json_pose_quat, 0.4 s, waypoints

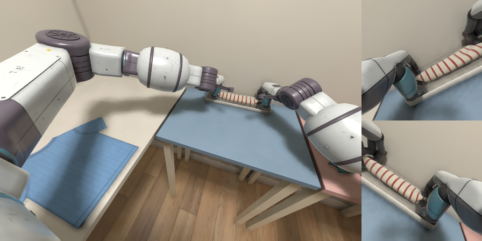R 936 -74 17, 29 12 -95, 92 22 31, 0, tips 24 45 133, 28 65 135, 9 56 79. L 916 139 15, 31 -6 -95, -95 -7 -31, 0, tips 25 -48 132, 28 -68 134, 9 -56 79. Base. Camera 250 36 440, 65 32 -69, 44 -90 0
{"right": {"position": [0.936, -0.074, 0.017], "rotation": [0.081, 0.607, 0.778, 0.139], "gripper": 0.000, "thumb": [0.024, 0.045, 0.133], "index": [0.028, 0.065, 0.135], "middle": [0.009, 0.056, 0.079]}, "left": {"position": [0.916, 0.139, 0.015], "rotation": [0.088, -0.718, 0.677, -0.135], "gripper": 0.000, "thumb": [0.025, -0.048, 0.132], "index": [0.028, -0.068, 0.134], "middle": [0.009, -0.056, 0.079]}, "base": [0.000, 0.000, 0.000]}

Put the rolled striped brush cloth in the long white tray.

{"right": {"position": [0.936, -0.074, 0.015], "rotation": [0.079, 0.609, 0.777, 0.136], "thumb": [0.026, 0.063, 0.124], "index": [0.031, 0.047, 0.124], "middle": [0.009, 0.055, 0.079]}, "left": {"position": [0.916, 0.139, 0.011], "rotation": [0.088, -0.718, 0.677, -0.134], "thumb": [0.027, -0.062, 0.125], "index": [0.031, -0.054, 0.126], "middle": [0.009, -0.055, 0.080]}}
